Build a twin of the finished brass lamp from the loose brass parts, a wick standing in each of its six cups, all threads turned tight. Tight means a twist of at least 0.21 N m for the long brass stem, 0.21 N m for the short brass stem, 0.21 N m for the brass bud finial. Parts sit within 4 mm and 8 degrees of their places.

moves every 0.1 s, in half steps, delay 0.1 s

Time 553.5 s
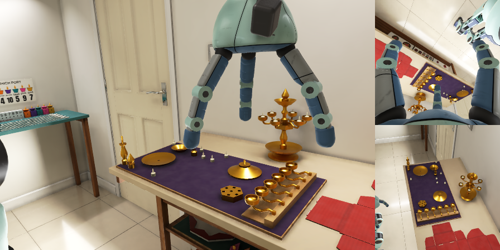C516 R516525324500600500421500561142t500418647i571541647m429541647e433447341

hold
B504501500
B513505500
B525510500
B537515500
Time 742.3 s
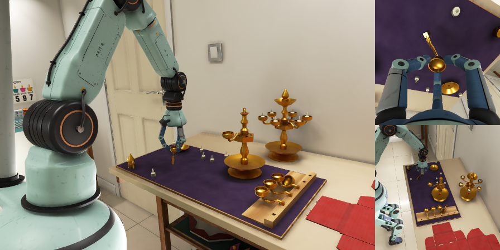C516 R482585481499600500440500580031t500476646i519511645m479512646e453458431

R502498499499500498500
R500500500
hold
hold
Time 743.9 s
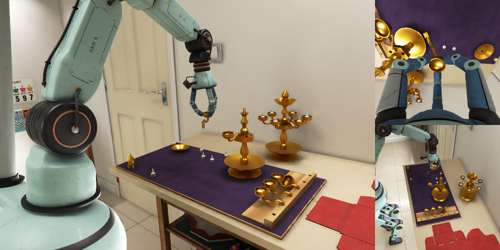C516 R520548477510599496476506597031t500476646i519511645m479512646e457456422

R595436491500528491500
R597436490499528489500
R597438490501528488500
R601442489501530488500
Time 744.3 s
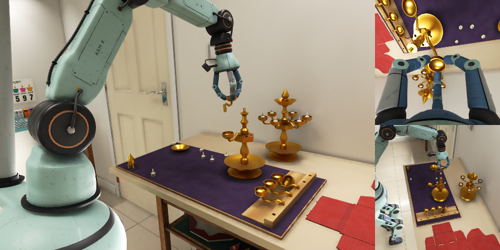C516 R542534474515599494499506600031t500476646i519511645m479512646e465460424

R596460488502528490500
R574518492502522490500
R544578495501516493500
R519602498500510496500
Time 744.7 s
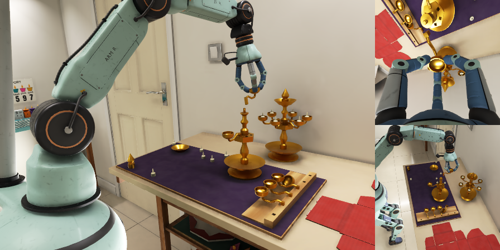C516 R558536472520598492517505598031t500476646i519511645m479512646e475468428

R504600500
R498576501
R496550500
R496526500m515489492
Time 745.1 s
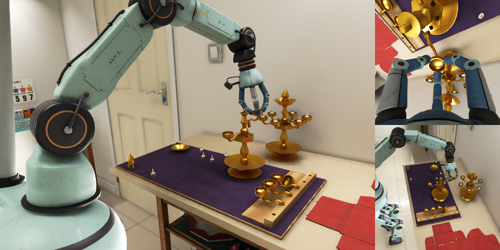C516 R559554472521597491518505598031t500476646i519511645m479512646e478471429

hold
R500500500
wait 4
R500502500
R501506502497500499500
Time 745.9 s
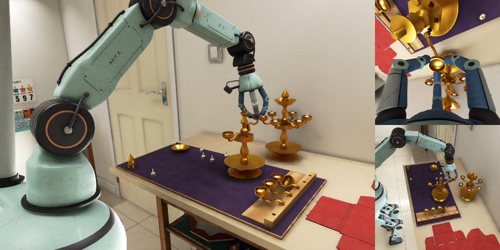C516 R559555472521597492518505598031t500476646i519511645m478512646e478471430

R501508502
R498510501497500499500
R496508502
R495506504
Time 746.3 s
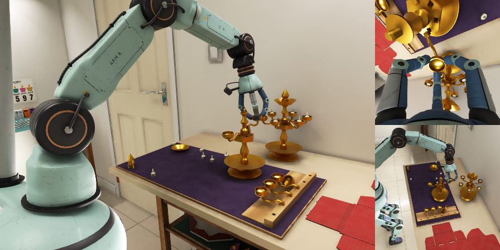C516 R559557472522597490518506598031t500476646i519511645m478512646e478472431

R497504503501500502500
R500504500503500507500
R505506496507500510500
R508506494507500515500
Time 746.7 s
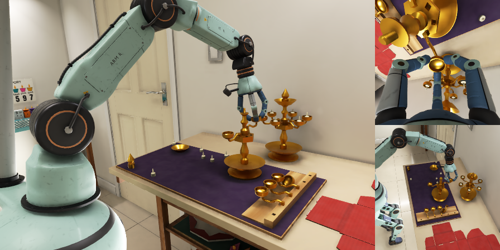C516 R558558473518598491518505598031t500476646i520510645m479512646e479473430

R506504495506500513500
R505504497504500509500
R502500499503500505500
R502500499m515490493
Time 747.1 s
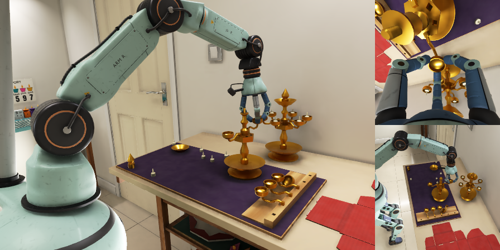C516 R559559472510599495517503598031t500476646i519511645m478512645e483476430

hold
hold
hold
R502500499501500502500
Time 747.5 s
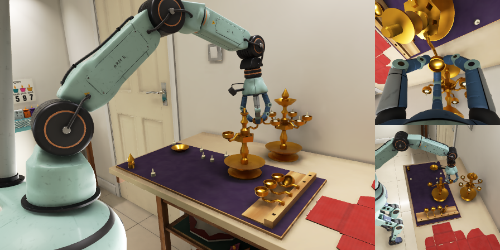C516 R560559472510599495518503598031t500476646i519511645m478512646e483476430

R503504497503500507500
R503508497503502507500
R502508499
R501506502
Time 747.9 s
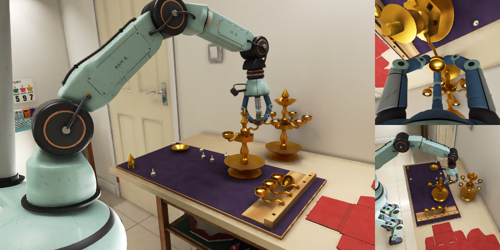C516 R560560471506600497518502598031t500476646i519511645m478512646e485478430

R500506500
R500506500499500503500
hold
R500500500500500500500
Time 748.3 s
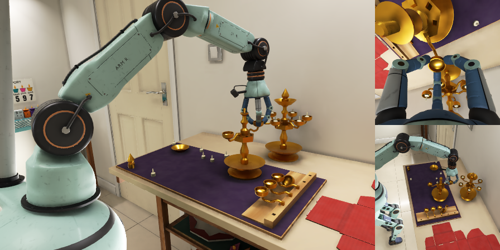C516 R560562472505600497518502598031t500476646i519511645m478512646e485479430

hold
hold
hold
R500502500t500507497i493495496m508495497
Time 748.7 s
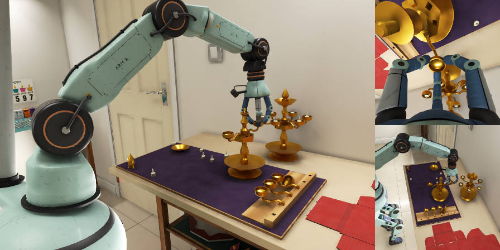C516 R560561472505600497518502598031t500476646i519511645m478512646e485478430

Rt500501500i499500500m501500500
Rt500498500i502501500m498501500
R500498500t500496500i503502500m497502500
Rt500493500i506503500m495503500
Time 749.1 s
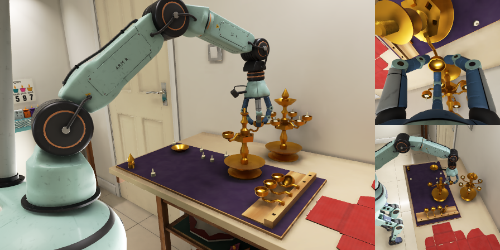C516 R560562472505600497518502598037t500473646i521512645m476514646e485478430

R500492500i507504501m495503500
R499472498m497502500
R498448490
R492428464500508500500
